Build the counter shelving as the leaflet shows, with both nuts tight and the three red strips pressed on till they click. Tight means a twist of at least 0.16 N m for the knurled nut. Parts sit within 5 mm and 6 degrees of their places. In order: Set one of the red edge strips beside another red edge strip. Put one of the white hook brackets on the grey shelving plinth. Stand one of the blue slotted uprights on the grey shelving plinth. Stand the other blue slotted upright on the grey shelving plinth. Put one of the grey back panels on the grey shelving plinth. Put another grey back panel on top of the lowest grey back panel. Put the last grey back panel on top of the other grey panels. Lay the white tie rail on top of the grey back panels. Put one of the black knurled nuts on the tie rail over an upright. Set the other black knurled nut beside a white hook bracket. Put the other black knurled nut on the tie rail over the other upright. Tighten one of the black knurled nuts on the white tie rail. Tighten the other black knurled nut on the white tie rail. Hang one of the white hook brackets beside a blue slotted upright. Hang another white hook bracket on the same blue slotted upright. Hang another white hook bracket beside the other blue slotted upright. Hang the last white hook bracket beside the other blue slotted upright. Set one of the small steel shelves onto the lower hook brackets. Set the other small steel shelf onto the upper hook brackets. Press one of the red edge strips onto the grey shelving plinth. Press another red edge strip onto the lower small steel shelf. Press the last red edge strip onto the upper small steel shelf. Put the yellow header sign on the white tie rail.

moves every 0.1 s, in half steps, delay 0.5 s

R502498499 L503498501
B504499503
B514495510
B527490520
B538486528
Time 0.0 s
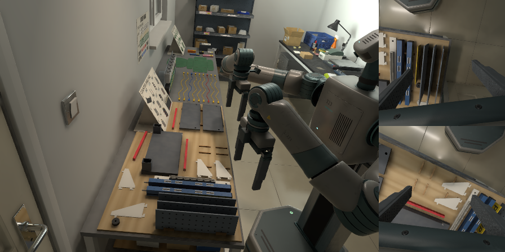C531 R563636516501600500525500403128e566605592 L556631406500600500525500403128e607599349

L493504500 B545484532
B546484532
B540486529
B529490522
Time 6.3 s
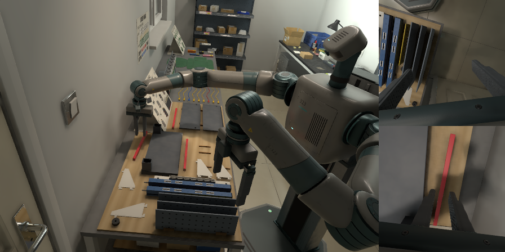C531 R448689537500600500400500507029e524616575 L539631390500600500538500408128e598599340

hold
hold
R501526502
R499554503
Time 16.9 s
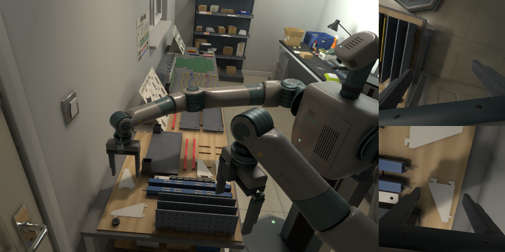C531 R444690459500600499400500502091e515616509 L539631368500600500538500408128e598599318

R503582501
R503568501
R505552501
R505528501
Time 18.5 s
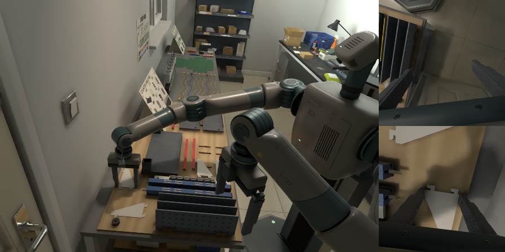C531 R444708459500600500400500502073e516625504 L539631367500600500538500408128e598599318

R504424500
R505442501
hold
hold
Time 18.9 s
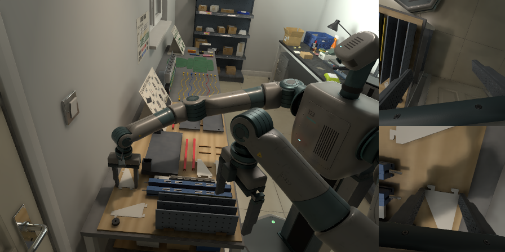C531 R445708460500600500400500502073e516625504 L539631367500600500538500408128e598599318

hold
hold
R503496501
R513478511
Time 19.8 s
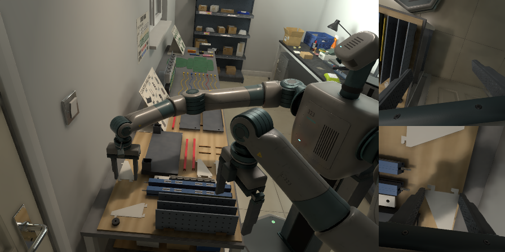C531 R445695460500600500400500502073e515619508 L539631367500600500538500408128e598599318

R592420575
R601442582
R607462587
R611478592
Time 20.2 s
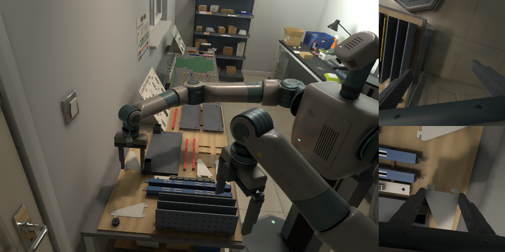C531 R453683467499600500400499502073e515615523 L539631368500600500538500408128e598599318

R605506584
R591544573501502497500
R566582551
R539614530
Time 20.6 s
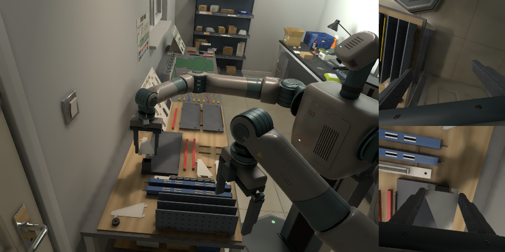C531 R467671478498600500400498503073e519609544 L539631367500600500538500408128e598599318

R517624513
R507624503e504548495
R504604500e501540490
R504578500e499528491
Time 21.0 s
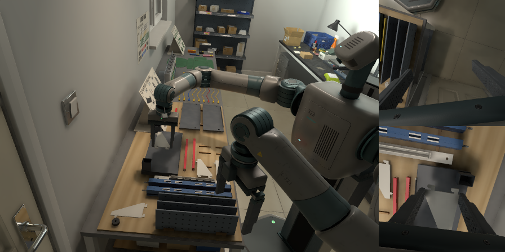C531 R482673492499600500400499503073e527610562 L539630368500600500538500408128e598599318

R503546501
R503522501
hold
R502500499500500500500
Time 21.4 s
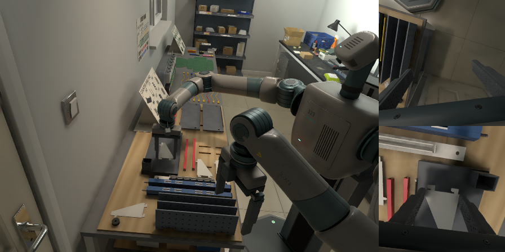C531 R485693494500600500400500504073e530617566 L539631368500600500538500408128e598599318

hold
hold
R502500499500500500514
R502500499500500500511
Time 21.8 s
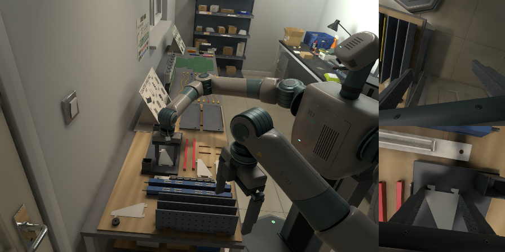C531 R486702494500600500400500504073e531621566 L539631368500600500538500408128e598599318

hold
hold
R503492501
R502456499
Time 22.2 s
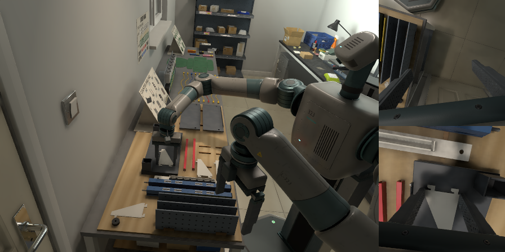C531 R486702494500600500400500504073e531621565 L539631368500600500538500408128e597599318

R502420499
R502420499499500503500
R504448500
hold
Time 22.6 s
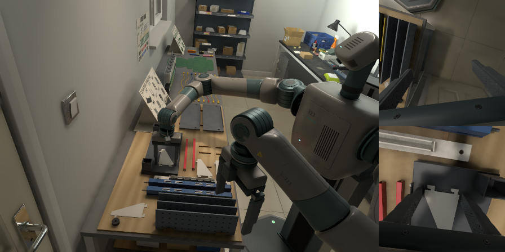C531 R485702494500600500400500504084e531621565 L539631368500600500538500408128e597599318

hold
hold
hold
B499497496
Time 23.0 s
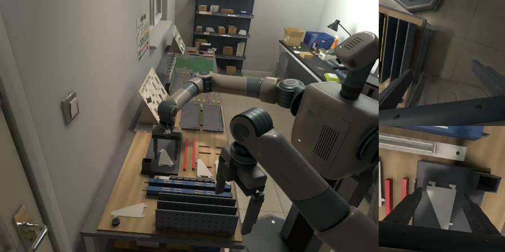C531 R485692494499600500400499504084e530618566 L539631368500600500538500408128e597599318

B497487485
B494473468
B490460452
B487449440
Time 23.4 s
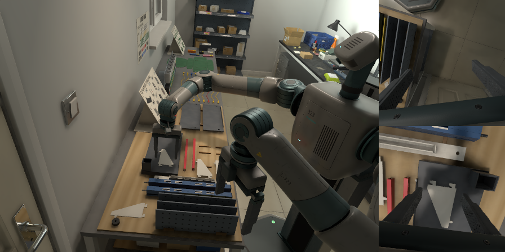C531 R485691494499600500400499504084e531617567 L539631368500600500538500408128e597599318

B484442432
B483439428
R503496498 B483441428
R502496496500500500500 B485446434
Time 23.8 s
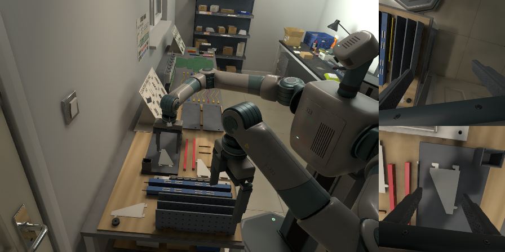C531 R487690510499600501400499510084e534617577 L532631380500600501533501406128e591599326

B488455444
B491466457
B495479473
B500492490
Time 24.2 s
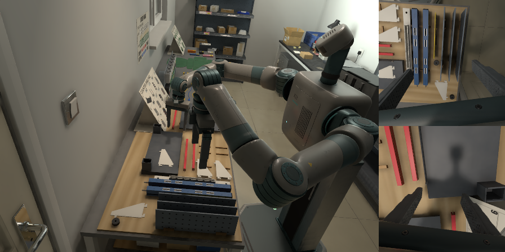C531 R497691570500600500404500529084e556617622 L517631434500600500514500401128e564599365

B510499499
B520501501
B525500500
B519500500
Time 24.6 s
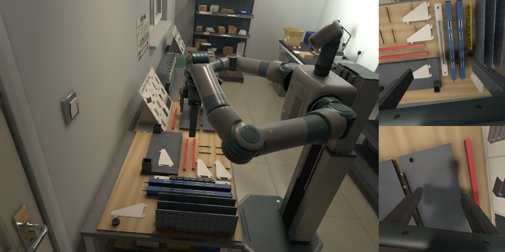C531 R513691611500600499410500543084e581617657 L512630473500600499499499400128e548599401

R505498504
hold
hold
hold
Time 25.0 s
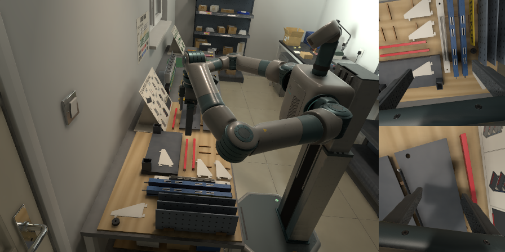C531 R511690611499600500410499543084e580617660 L509630473500600500498500400128e542599405

hold
hold
hold
hold
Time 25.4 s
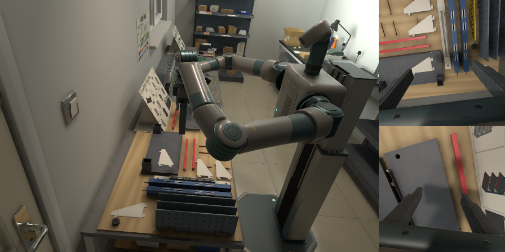C531 R506690612500600500410500544084e576617661 L504630475500600500498500400128e537599406

hold
hold
hold
L506534480501500497485e514496473
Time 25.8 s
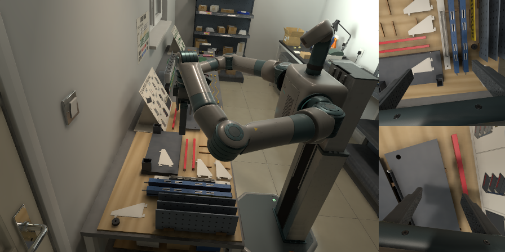C531 R505691612500600500410500543084e576617660 L503631475500600500498500400128e538599406

L512570462499500494471e530490445
L518598445499502491500e539484432
L519608439501502490485e542486430
L519610439501502490500e538504439
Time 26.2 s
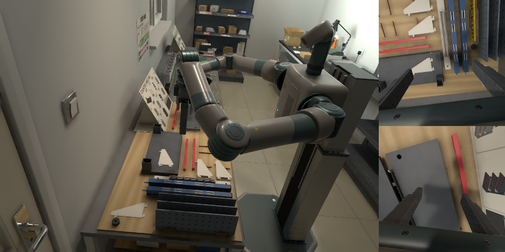C531 R506691612500600500410500543084e576617660 L504631475500600500498500400128e538599406

L518610440501500490485
L518612440500500488500
L518610440500500488486
L518612440498500489500
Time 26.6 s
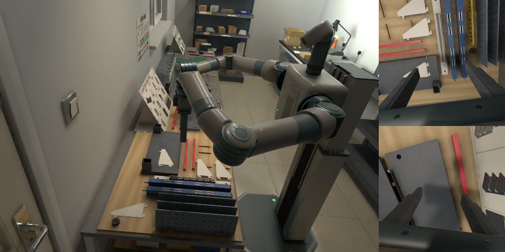C531 R506691612500600500410500543084e576617660 L505641469503600499497499400085e541598399

L518610440499502491485
L518610440499502491500
L517604443499502491500
L515576458e517532485
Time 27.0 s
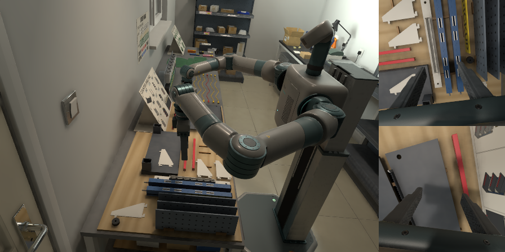C531 R506691612500600500410500543084e576617660 L507657461509600499497500400069e547600390

hold
hold
hold
hold
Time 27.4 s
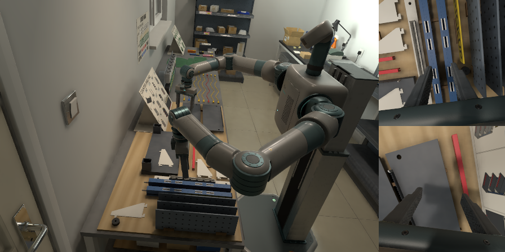C531 R506691612500600500410500543084e576617660 L510678450515599499496499400040e552610384

hold
hold
hold
hold
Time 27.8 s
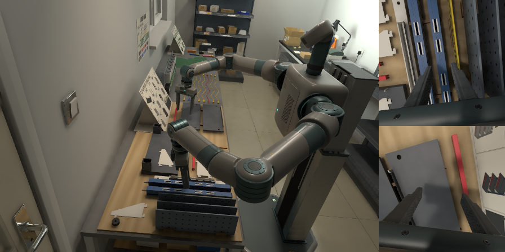C531 R506691612500600500410500543084e576617660 L511685446518598499496499400040e554614382

L502496499
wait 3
L509530499502500499497
L513560499502500499496
L519586500
L516586500
L514574501501498502500
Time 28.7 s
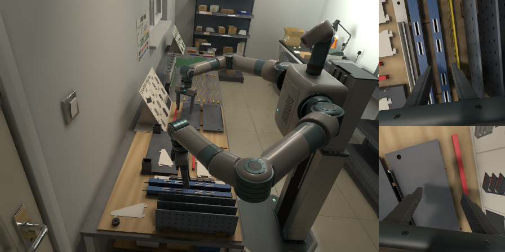C531 R506691612500600500410500543084e576617660 L511685446517598498496499400040e554614382

L513556499
L509534499
hold
hold
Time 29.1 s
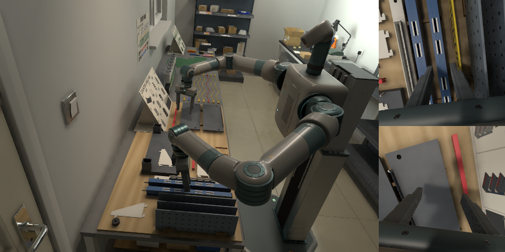C531 R506691612500600500410500543084e576617660 L513692446518598499496500400036e555618382

L502500499500500500464
hold
hold
hold
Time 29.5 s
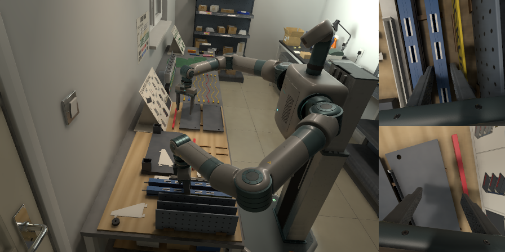C531 R506691612500600500410500543084e576617660 L515703446518598499497500400036e556623382

L502494499
L502464499
L502430499e495464496
L500400500
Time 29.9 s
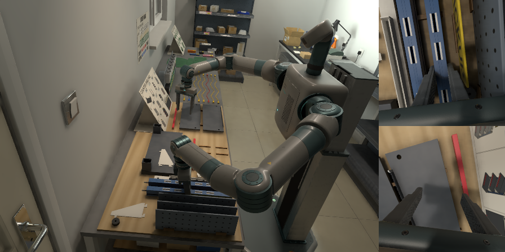C531 R506691612500600500410500543084e576617660 L515704446518598499496500400024e556624382

L503394501
L503420501
hold
hold
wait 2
